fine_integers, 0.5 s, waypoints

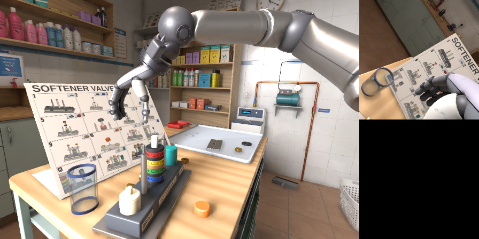R 513 -77 200, 1 1 -100, 98 22 1, 56, tips 13 5 105, 17 74 105, 3 74 105, -11 74 102. Base. Camera 229 191 271, 50 -84 -19, -86 -52 3
51281,-7659,20000,19648,24511,143,5586,1280,518,10488,1726,7365,10482,303,7363,10542,-1060,7395,10240,0,0,0

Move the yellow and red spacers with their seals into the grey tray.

47730,-11584,18165,19576,24632,8,5607,1294,475,10488,1721,7377,10478,300,7345,10540,-1064,7378,10240,-14,-7,0
